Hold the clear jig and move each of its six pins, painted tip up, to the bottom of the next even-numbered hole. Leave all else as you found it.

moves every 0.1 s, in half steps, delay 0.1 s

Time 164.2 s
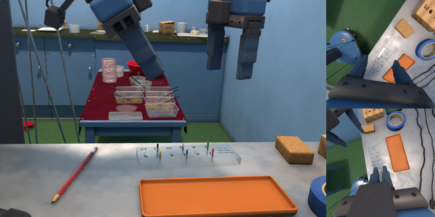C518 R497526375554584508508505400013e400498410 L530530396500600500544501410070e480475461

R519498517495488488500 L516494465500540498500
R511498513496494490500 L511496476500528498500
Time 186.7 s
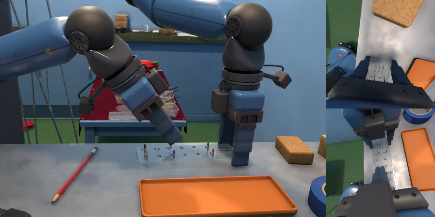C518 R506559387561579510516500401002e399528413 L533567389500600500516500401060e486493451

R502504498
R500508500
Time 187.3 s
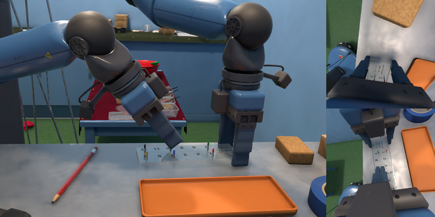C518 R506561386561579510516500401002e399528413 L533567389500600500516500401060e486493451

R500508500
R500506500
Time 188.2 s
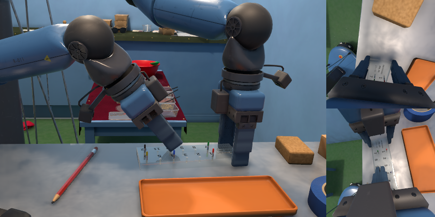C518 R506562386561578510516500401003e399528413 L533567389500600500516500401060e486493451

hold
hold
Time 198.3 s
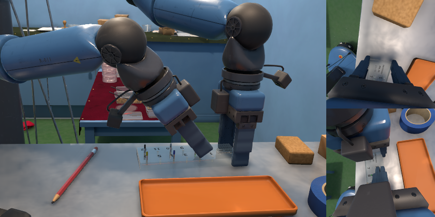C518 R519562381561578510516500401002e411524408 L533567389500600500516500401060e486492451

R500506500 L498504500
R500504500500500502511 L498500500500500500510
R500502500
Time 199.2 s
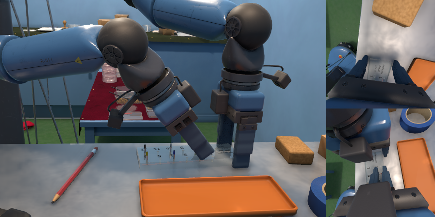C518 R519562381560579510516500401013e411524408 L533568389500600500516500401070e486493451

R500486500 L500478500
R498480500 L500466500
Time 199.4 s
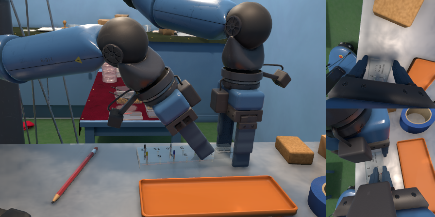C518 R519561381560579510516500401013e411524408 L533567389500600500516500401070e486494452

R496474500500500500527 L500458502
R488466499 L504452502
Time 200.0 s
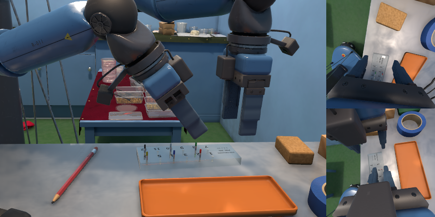C518 R513550380560579510516500401027e408525408 L534550389500600500516500401070e486495453

R448452494 L516430509
R458460496 L514442507
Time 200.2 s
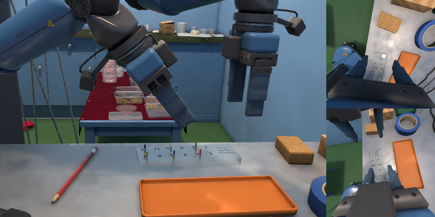C518 R507545380561579510516500401040e405526409 L536542390500600500516500401070e487493453

R466470496 L510458504
R478482499 L506474502
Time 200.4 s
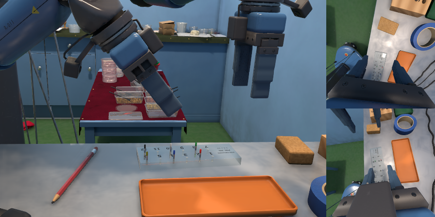C518 R502540379561579510516500401040e403527409 L538535391500600500516500401070e489492452

R488490499 L504484502
R496494500 L502492502
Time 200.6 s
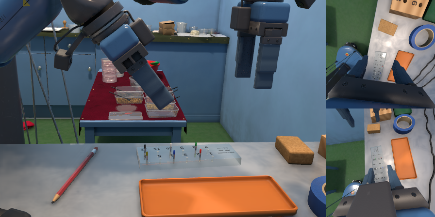C518 R499538379560579510516500401040e402527409 L539532391500600500516500401070e489491452

hold
hold
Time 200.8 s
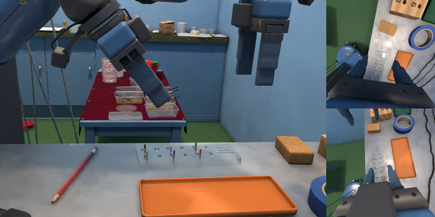C518 R499537379560579510516500401040e402527409 L539531392500600500516500401070e490490452

R500500500
hold
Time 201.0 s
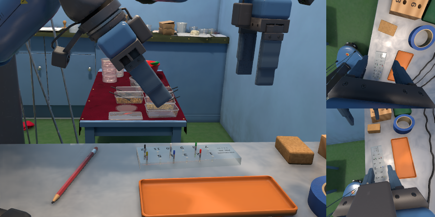C518 R499537379560579510516500401040e402527409 L539531392500600500516500401070e490490452

hold
hold
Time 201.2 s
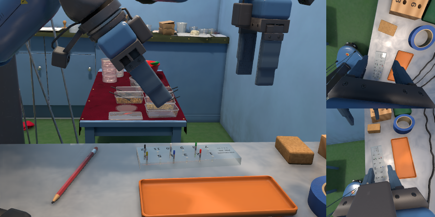C518 R499537379560579510516500401040e402527409 L539531392500600500516500401070e490490452

hold
hold
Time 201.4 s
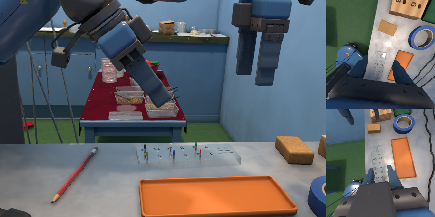C518 R499537379560579510516500401040e402527409 L539531392500600500516500401070e490490452

hold
hold
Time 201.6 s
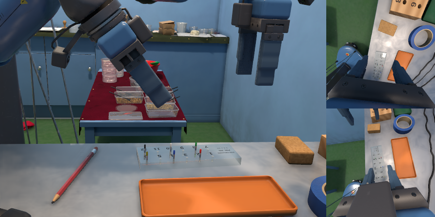C518 R499537379560579510516500401040e402527409 L539531392500600500516500401070e490490452

done
